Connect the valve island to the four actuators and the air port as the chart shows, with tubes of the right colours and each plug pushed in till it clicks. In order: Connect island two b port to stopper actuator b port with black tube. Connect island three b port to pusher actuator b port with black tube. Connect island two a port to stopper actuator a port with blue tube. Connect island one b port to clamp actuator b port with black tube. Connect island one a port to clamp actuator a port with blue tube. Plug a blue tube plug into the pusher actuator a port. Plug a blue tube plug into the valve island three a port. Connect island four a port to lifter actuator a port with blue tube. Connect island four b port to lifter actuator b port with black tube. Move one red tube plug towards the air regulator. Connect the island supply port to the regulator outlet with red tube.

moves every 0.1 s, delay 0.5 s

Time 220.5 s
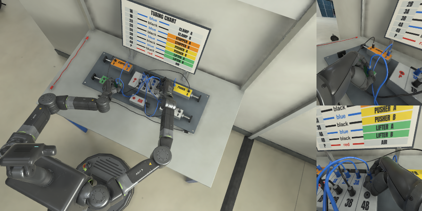C569 R507801404449569552557482580001t522535606i519557607m507546563r490543556l478542551e508762282 L441802403552570550557515419000t523464606i518443608m507456564r490458557l478459551e352775358

Rt497494501m500498507 Lt500500499l501500505
Rt497497500i499505500m500498507r500498507l501498505 Li500501500r500501501l501499505
R499498499t497500499m499500506r500499504l500500503 Lr500501501
R501494497m499500504r500500504l500500503 L497496499
R503487495t498500499m500500503r500500502l500500502e505491496 L495491498
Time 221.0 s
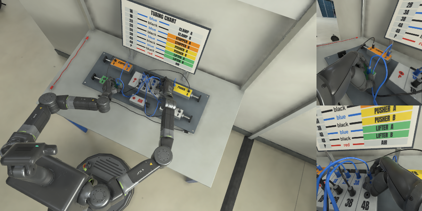C569 R507800404449569552557481580008t521530607i518562608m507545564r490542556l478542551e509762282 L441801402552569550557516419014t517474607i517432608m506457574r490459564l479462558e352775358

R506476492r500500502e509484492 L492481494
R509466489r500500502l500500501e511481489 L489472490l500500499
R512462484499500499500r500500502l500500501e512480485 L487464487500501500500l500500498
R514460479498499498500r500499501e513478482 L485460487500502501500
R515466472496498495500 L485465487499504504500l500500498
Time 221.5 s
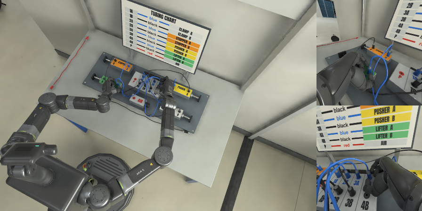C569 R508799403449569552557482580013t517528606i517567608m506543573r490541564l478540557e510760281 L440800402552569550557516419013t517473606i517433608m506457574r490460566l479461563e351775358

R518475466494497492500l501499501 L484473488498507507500
R520485459491496488500 L484482489497510509500
R521492455490495486500 L484490490497511511500e480485504
R521495452489495485500 L484495490497513513500e480485503
R522496452488494485500 L484496490497513513500e480486502
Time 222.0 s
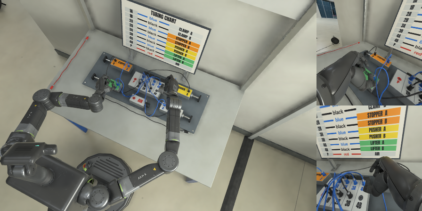C569 R515781394451572550556482581013t517527606i517567608m506543574r490540566l478540558e517749272 L434783396552571548554517418013t518473606i517433608m506457574r490460566l479461561e346768361

R522496452488494485500 L484497490496514513500
R521496453489495486500 L484497490496514513500
R521497452489495485500 L485497489497514513500
R521496452488495485500 L485496489497513513500
R522496452488495485500 L485496490496513513500
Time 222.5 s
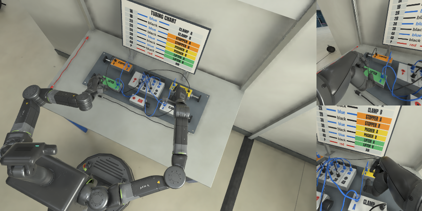C569 R528777369468589532545485588013t517527606i517567608m506543574r490540566l479539559e523741254 L425778390545583534532521408013t518473606i517433608m506457574r490460566l479461560e336760363

R521498453489495486500 L485497490496513514500
R518505459490495487500e500497477 L485497490497513513500
R514514467492496489500 L485497489497513513500
R509525478494498493500 L484496490496513513500
R505533487496499496500 L485497489496514513500
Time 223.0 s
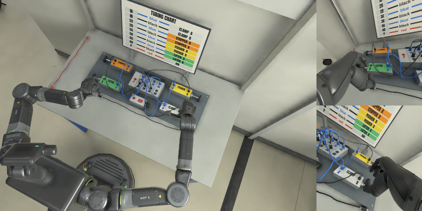C569 R541776344491599511533493594013t517527606i517567608m506543574r490540566l479539559e525738238 L417777384530593519503519402013t518473606i517433608m506457574r490460566l479461560e327754363

R501531494 L485498490497514513500e492488499
R499525498 L486501490497513513500e493489499
R499514499 L487508491497510511500
L490517492497508508500
L493529495498506505500
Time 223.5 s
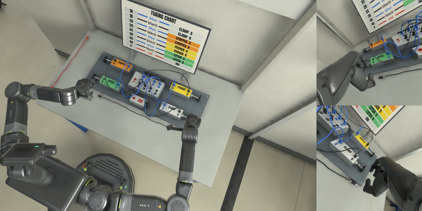C569 R548786328507600498528500596013t517527606i517567608m506543574r490540566l479539559e524740229 L409776378510599509476511404013t518473606i517433608m506457574r490460566l479461560e322749363

L496534498499503503500
L498530499
L499521499
L499510499
hold
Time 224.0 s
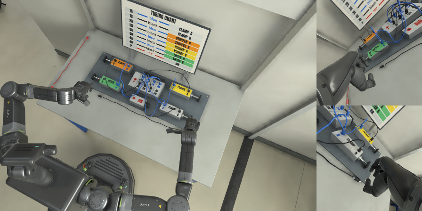C569 R549793327508600498527500596013t517527606i517567608m506543574r490540566l479539559e524741228 L404783374494600504458501409013t518473606i517433608m506457574r490460566l479461560e318749362

hold
hold
hold
hold
hold
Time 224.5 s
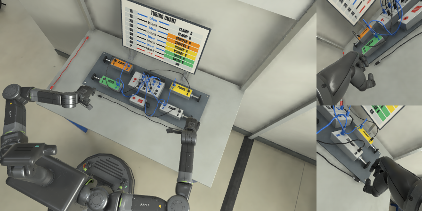C569 R549793327508600498527500596013t517527606i517567608m506543574r490540566l479539559e524741228 L403793374492600503457500410013t518473606i517433608m506457574r490460566l479461560e318754361

R498500500500503500500 L499509499501499500500
R497501500500507500500 L500519498501498500500
R496503500500511499500 L502530498500497500500e504513499
R496504501500515499500 L503534500500496500500e506514499
R495506501500518500500 L505532505500497500500e507514499
R495507500500518500500 L507524511500498500500
R495506500500519499500 L508515518
R496506500500519499500 L509508521501499499500
R496507500500519500500 L508504520
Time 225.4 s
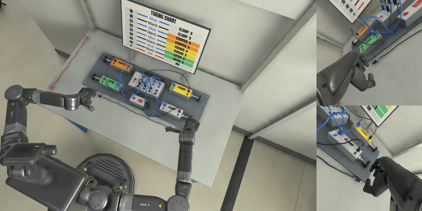C569 R548795328508600497539500592013t517527606i517567608m506543574r490540566l479539559e524741229 L404802374492600504460500408013t518473606i517433608m506457574r490460566l479461560e320759361

R495509500500518500500 L507503516
R495515500500515500500 L504503509
R496521500500511500500e500502513 L501503503
R498524500500507500500 L498502497
R499524500 L496501493
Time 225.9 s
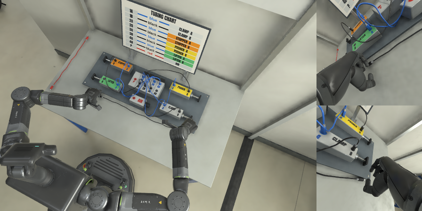C569 R546799328507600494567500574013t517527606i517567608m506543574r490540566l479539559e525742234 L409812382492600503463500407013t518473606i517433608m506457574r490460566l479461560e324762361

R499519499 L495501491
R499512498 L495501491
R498505497500497500500 L496502492
R498502494500494500500 L496504494
R498502491500490500500 L498504495
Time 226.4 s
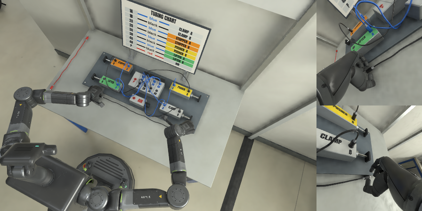C569 R545809328505600493581500558013t517527606i517567608m506543574r490540566l479539559e525744239 L410814384492600504463500407013t518473606i517433608m506457574r490460566l479461560e325764361

R499502489499486500500 L499503497
R499502488499483500500
R500502487500481500500i500500502
R500502486500481500500
R499501487500481500500
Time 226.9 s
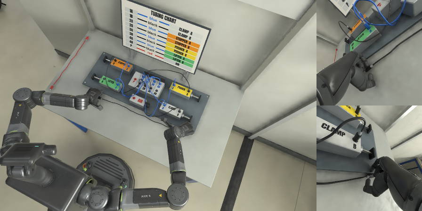C569 R545814327506600494578499563012t517527606i517567607m506543574r490540566l479539559e525745236 L408816381492600504464501407013t518473606i517433608m506457574r490460566l479461560e323765360

R499501489499482500500
R499502490499483500500
R500502493500485500500 Li500500501
R500502494500486500500i500500499 Lt500499500
R500502496500490500500
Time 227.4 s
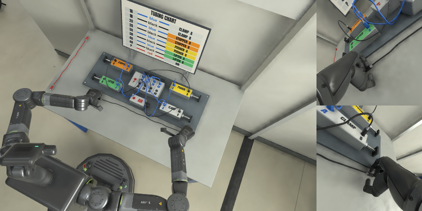C569 R545814321508600496555499584013t517527606i517567608m506543574r490540566l479539559e524745226 L409816380492600504464501407013t517473606i517434607m506457574r490460566l479461560e323765360

R499502497500493500500
R499501498 Li500499501
hold
Lt500501500
hold
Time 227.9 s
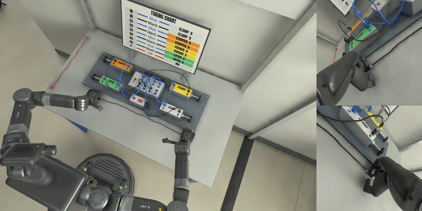C569 R545816318509600498529500596012t517527606i517567608m506543574r490540566l479539559e523745221 L409816380492600504464501407013t517473606i517434607m506457574r490460566l479461560e323765360

hold
R496501499 Li499499502
R494501500i499500502
hold
hold
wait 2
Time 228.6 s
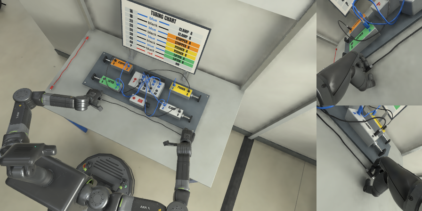C569 R545816317509600498525499597013t517527606i517567607m506543574r490540566l479539559e523745221 L409816380492600504464501407013t517473606i517434607m506457574r490460566l479461560e323765360

hold
Rt500504501i500495501 Lt500495500i501505500
hold
Ri501495500 Li501505500
Rt501503500i501495501 Lt500498500i500505500
hold
R498501499t501500500i500500501 Lt500498500i500504501
Rt500500499i500499499 Lt500501500i500501500
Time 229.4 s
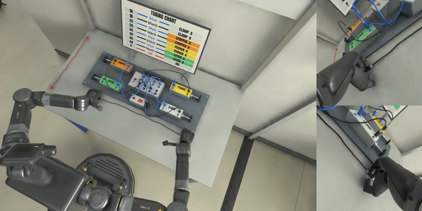C569 R544816318509600499525499597009t517529606i518564608m506543574r490540566l479539559e523745221 L409816380493600504464501407010t517471606i518436608m506457574r490460566l479461560e323765360

Rt500502498i500498498m500500497r500500497l500500497 Lt500499499i500502499m500500499r500500499l500500498
Rl501500497 Lt501498498m500500497r500500497
Rt500503499i500496500m500500497r500500497 Lt501496498i501503499l501500497
Rm500500497r500500497l501501498 Lm500500497r500500497
Rm500500497l500500498 Li501504499m500500497r500500497l501499498
